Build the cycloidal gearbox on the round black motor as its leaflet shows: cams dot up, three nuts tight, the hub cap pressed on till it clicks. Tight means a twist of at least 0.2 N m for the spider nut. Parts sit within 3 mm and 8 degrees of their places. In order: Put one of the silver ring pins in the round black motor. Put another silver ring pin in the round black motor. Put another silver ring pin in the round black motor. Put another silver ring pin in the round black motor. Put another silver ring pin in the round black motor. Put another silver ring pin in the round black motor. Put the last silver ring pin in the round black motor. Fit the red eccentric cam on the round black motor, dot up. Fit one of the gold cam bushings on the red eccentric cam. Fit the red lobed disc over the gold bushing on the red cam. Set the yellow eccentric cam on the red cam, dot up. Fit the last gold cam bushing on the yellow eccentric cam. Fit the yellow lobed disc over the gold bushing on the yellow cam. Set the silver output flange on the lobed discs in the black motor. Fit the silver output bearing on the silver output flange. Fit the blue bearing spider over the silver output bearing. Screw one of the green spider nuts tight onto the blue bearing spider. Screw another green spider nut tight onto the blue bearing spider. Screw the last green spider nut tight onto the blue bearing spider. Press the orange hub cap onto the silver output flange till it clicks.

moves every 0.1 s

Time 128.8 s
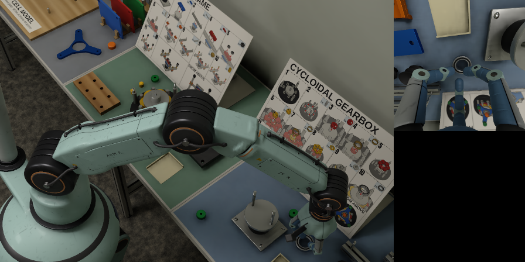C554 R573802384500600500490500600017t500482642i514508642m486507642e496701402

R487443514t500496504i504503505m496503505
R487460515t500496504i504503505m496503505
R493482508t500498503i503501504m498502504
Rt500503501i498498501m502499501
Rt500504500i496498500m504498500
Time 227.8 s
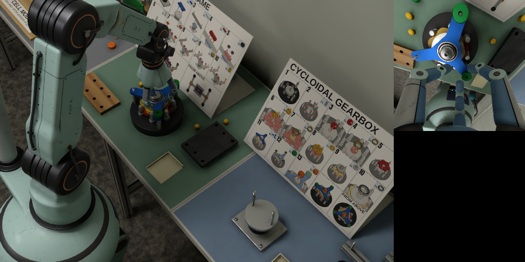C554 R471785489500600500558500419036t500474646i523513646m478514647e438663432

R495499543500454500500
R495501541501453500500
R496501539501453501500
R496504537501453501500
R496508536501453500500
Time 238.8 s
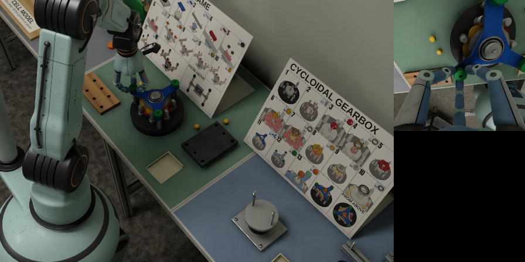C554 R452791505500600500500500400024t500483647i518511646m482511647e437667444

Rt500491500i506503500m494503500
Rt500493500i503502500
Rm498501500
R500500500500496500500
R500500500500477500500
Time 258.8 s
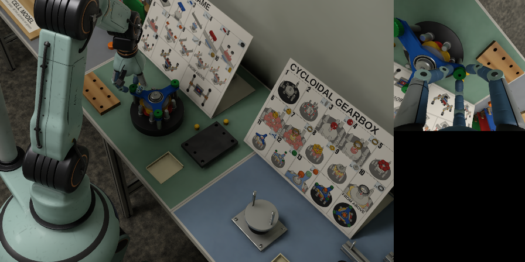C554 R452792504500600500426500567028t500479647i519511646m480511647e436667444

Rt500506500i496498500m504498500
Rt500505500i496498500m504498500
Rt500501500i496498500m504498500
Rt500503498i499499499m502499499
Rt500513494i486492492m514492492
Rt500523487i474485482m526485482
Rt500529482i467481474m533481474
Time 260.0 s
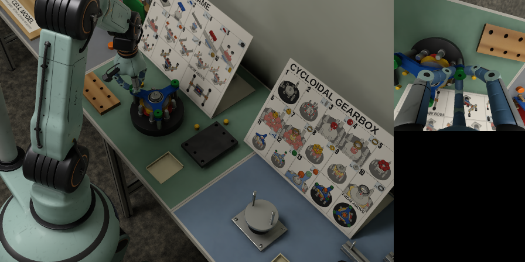C554 R453792504500600500475500597018t500484646i515509646m485508645e437667444

R499499500500551500500
R499499501500552500500
R499499501500553500500
R500499501500552499500
R500499501500551499500
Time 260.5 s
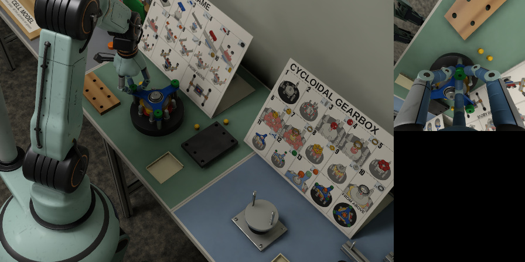C554 R452792504500600500565500576018t500484646i515509646m485508645e437667444

R500499501500551500500
R500499501500550500500
R500499501500544499500
R500499502500534499500
R501499502500525500500
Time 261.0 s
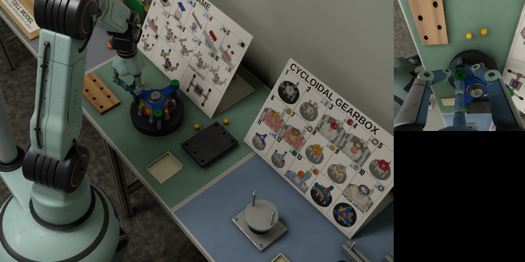C554 R452792504500600500600500508018t500484646i516508646m486509645e437667444

R501499502501522500500
R501499502501522500500
R501499502500522500500
R502499502500522500500
R502499503500523499500t500527484m528480477
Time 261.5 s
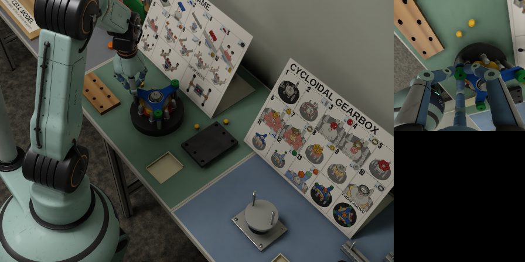C554 R452792504499600500593501464018t500484646i517506646m488511645e437667444

R502499502500518499500i465485475
R502499501500508500500i466487475m527477476
Ri466489476m527476476
hold
Ri466491476m527474475
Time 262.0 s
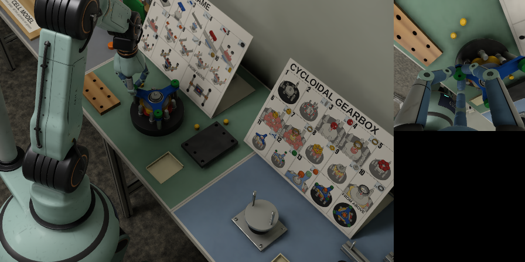C554 R452792504500600500586500449017t500484646i516504645m487512646e437667445

R501499501500503500500
R501499501500510500500
R502499500500515499500t501527484i465492476m526473475
R502499500500516499500
R501499500500512500500t501527484i465495477m525471475
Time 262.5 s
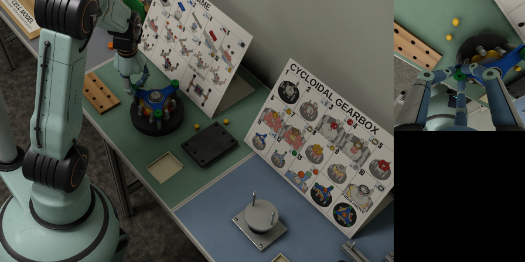C554 R452792505500600500575500434017t500484646i516503645m488513645e437667445

R501499500500506500500
Rt501527483i464496476m524469474
hold
Rt501527483i464497476m524468474
R502499500500506500500t501527484
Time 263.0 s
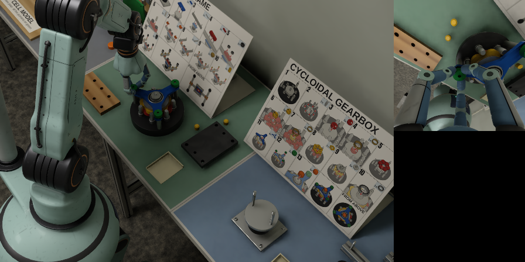C554 R452792505500600500571500430017t500484646i515503645m487512646e437667445

R502499500500515500500t501527484i464498477m524467474
R501499500500517499500t501527483
Rt501527483i464499477m524467473
Rt501527484m524466473
Rt501527484i464500478
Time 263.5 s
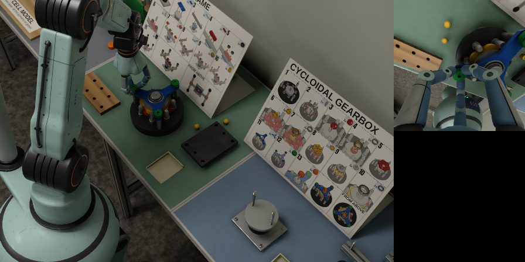C554 R453792505500600500559500419017t500484646i514504645m486512646e437667445

Rt501527483
R501499499501507500500t501527483m524465472
R501499499501516500500t501527483i465500478
R501499499500517500500t502527483i465501478
Rt502527483
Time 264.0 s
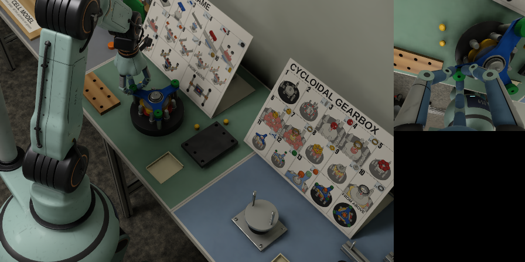C554 R453792505500600500546500411017t500484646i514504645m484511646e437667445

Rt502527483i465502478
R501499499500502499500t502527483m525465471
Rt502527483
Rt502527484i465503479
Rt502527484
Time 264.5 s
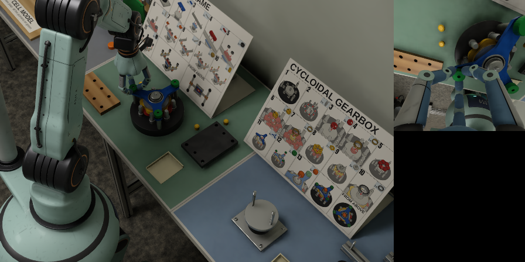C554 R453792505500600500544500410017t500484646i513506645m482509646e437667445

R499499499t501514493i481497490m519483487
R498499498t500500499i501499500m502501500
R498499498t500498500i502500500m500502500
R498500498t500496500i503502500m497502500
R498495499t500493500i505505500m493503500
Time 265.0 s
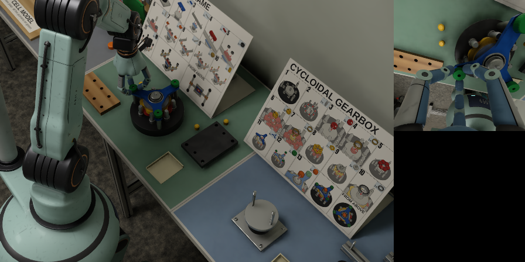C554 R452792504500600500543500410025t500480646i518506645m481511647e437667444

R499486501t500492500i506507501m494503500
R495482513500499500500i505507501m497502500
R488486532500496500500t500498500i503504501
R483496547500494500500i501501500
R480508555501494500500
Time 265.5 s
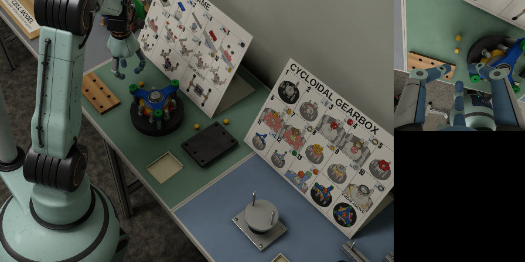C554 R447786519501600500548500412038t500473646i523513646m477514647e435669449

R479515557501494500500
R478518558501493500500
R479519558502493500500
R479520558502493500500
R479520557502493500500
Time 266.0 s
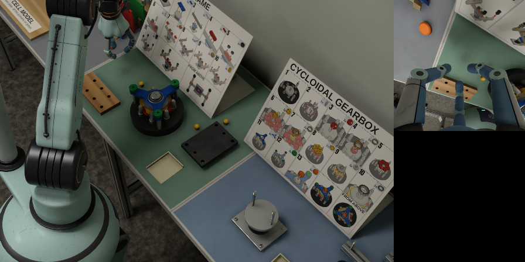C554 R435796550501600501559500419038t500473646i523513646m477514647e432685473

R479519557502494500500
R481518552502494500500
R484518544502495499500
R488517532502496499500
R493515519
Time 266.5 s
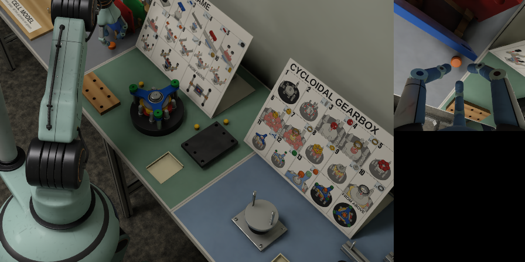C554 R426805573502600502566501425038t500473646i523513646m477514647e426706490

R497510510
hold
hold
hold
hold
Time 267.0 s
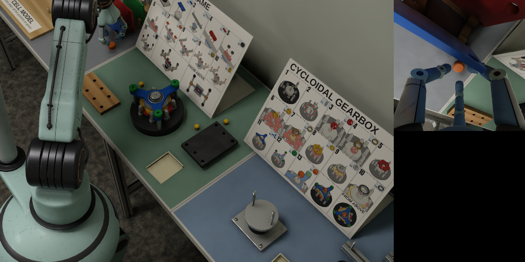C554 R426807574502600503566501425038t500473646i523513646m477514647e425709492

R500509500
R499516500
R499518500
R500515501
R500510500
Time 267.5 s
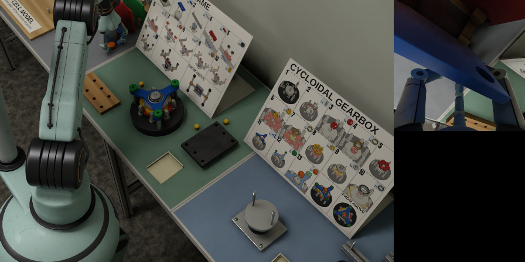C554 R426814574502600503566501425038t500473646i523513646m477514647e425712494

hold
hold
hold
Rt500504500i497498500m504497500
hold
Rt500504500i496498500m504497500
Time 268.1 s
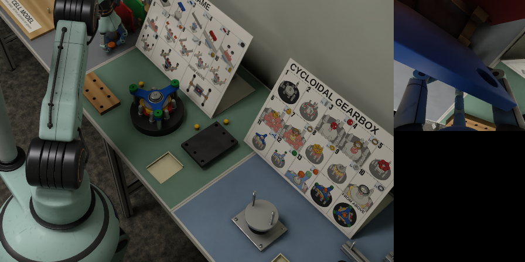C554 R426815574502600503566501425031t500477646i521512646m480511647e425713494

Rt500504500i496498500m505498500
Rt500504500m505498500
Rt500504500i496498500m505498500
Rt500505498i494497497m507496496
Rt500515493i481489489m520488488
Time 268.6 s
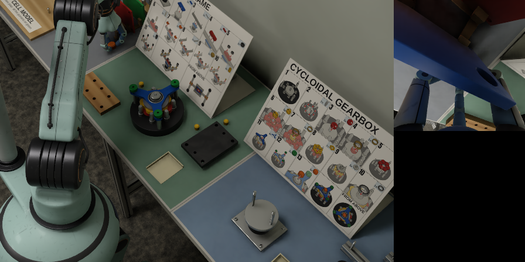C554 R426814574502600503566501425024t500480647i518510646m484510647e425713494

Rt500524486i470483478m530482477
Rt500526483i468481475m532481474
R500498500t500526484i468482476m531482475
R500492500t500525485m531482476
R501484498
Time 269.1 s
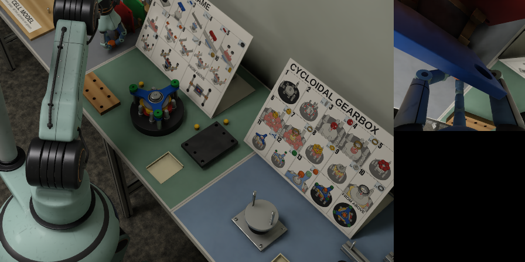C554 R426812574502600503566501425021t500482645i517510645m485509646e425712494

R505479492i469481476
R510478483
R517479470
R523480459
R527480453
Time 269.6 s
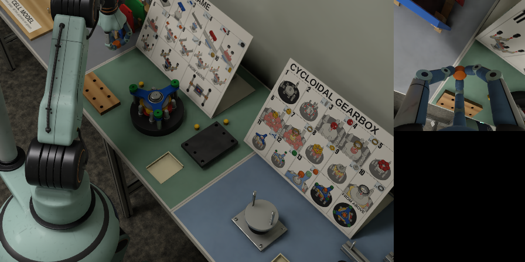C554 R434801560502600504566502425021t500482645i517510645m485509645e429696484

R528480451
R528481451
R528481450
R528481450
R528481451
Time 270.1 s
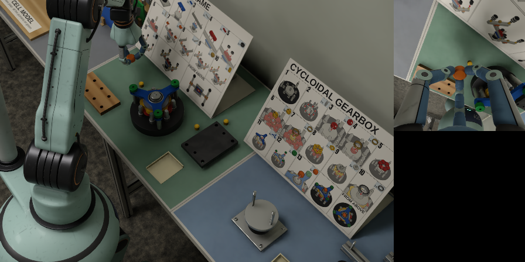C554 R448791536502600504566502425021t500482645i517510645m485509645e436677463

R528481450
R529483450
R529487450
R527492452499500501500
R524496458
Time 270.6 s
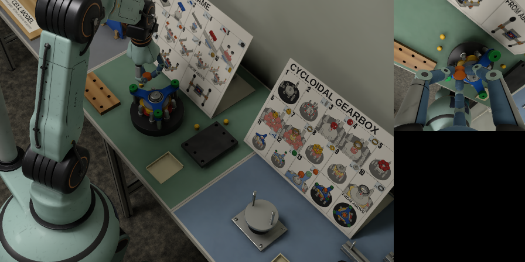C554 R464783506501600504566503425021t500482645i517510645m485509645e438667442

R519500467
R513504477
R508506486
R504505494
hold
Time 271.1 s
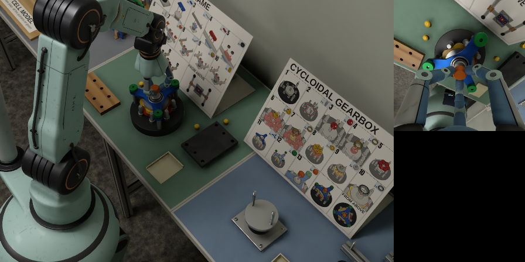C554 R470785497501600503566502425021t500482645i517510645m485509645e439665436

Ri469480476
hold
hold
R500503500
R500506500
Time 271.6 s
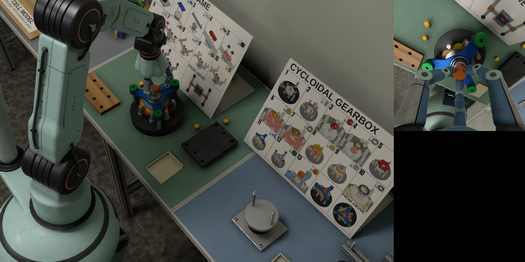C554 R470786497501600503566502425021t500482645i517510645m485509645e439665437

R500507500
R500507500
R500507499
R500506499
R500504500
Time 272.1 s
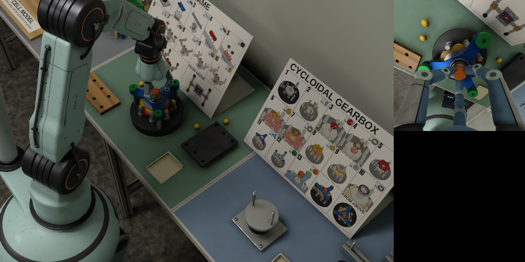C554 R470789497501600503566502425021t500482645i517510645m485509645e440666439

hold
hold
R500503500
R500506500
R500509500
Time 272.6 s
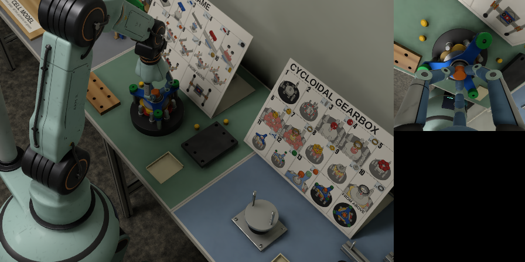C554 R470790497501600503566502425021t500482645i517510645m485509645e440666440

R500511500m530481477
Ri469482477m531481476
hold
hold
R499504501
R499500501
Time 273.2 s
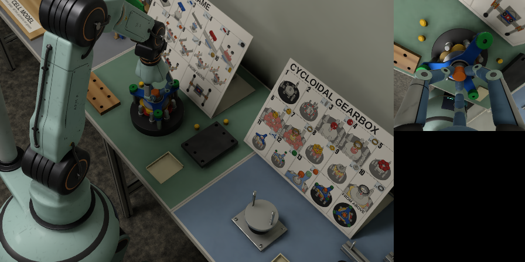C554 R470791497501600503566502425020t500482645i516510644m486509645e441667440

R500497500
R500494500
hold
hold
hold
hold
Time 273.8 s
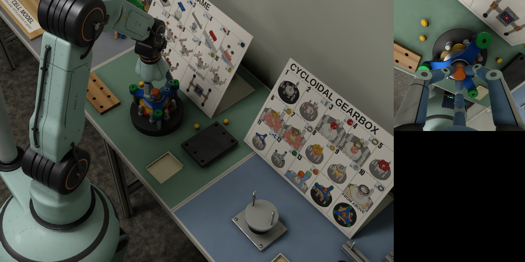C554 R470789497501600503566502425021t500481645i517510645m485509645e440666439

R500502500
R500505500
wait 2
Rt500520490i475486485m525486484
Rt500507497i491495496m509495496
Rt500499500i501500500m499500500
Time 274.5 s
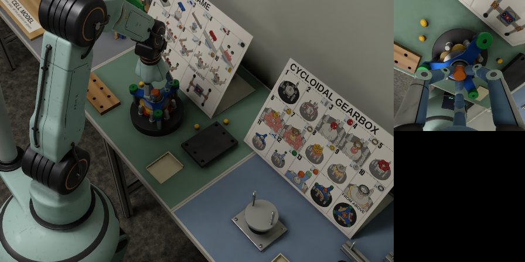C554 R470790497501600503566502425023t500481646i517510645m485509646e440666440

Rt500497500i502501500m498501500
Rt500496500i503502500m496502500
Rt500491500i508505501m491505500
Ri509505501m491505500
Rt500495501i505503501m494504501
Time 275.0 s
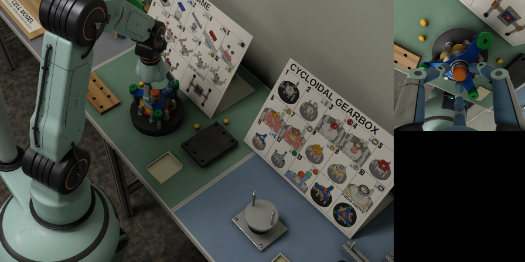C554 R470791497501600503566502425043t500471646i526515646m475514646e441666440

R500499500
R500493500
R500483501
R501470502
R502460505
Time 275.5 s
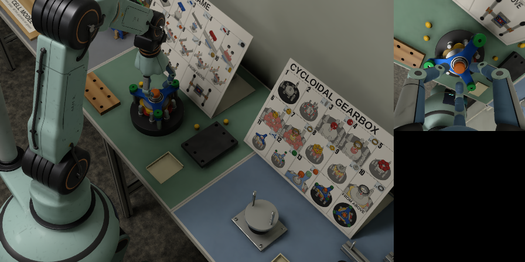C554 R470781498501600503566502425045t500470647i527515646m474515647e438665436

R504454511
R505454516
R505460518
R505468515
R504478511
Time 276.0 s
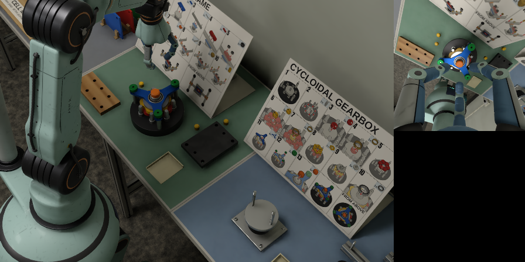C554 R472761505501600503566502425045t500470647i527515646m474515647e435663431

R502486507
R501493503
hold
hold
R500500500
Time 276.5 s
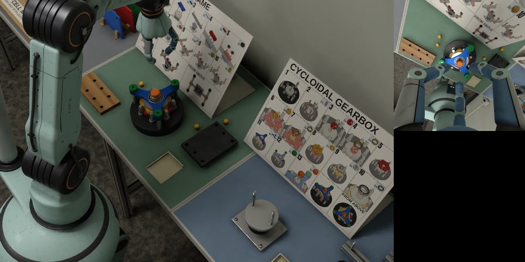C554 R473757507501600503566502425045t500470647i527515646m474515647e435663432

hold
hold
hold
hold
hold
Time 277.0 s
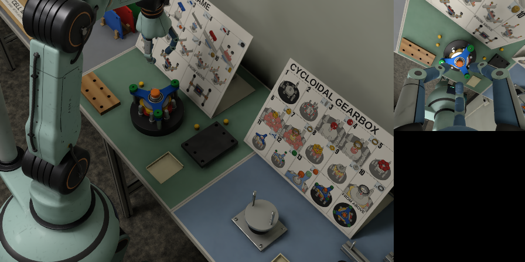C554 R473757507501600503566502425045t500470647i527515646m474515647e435663432

done
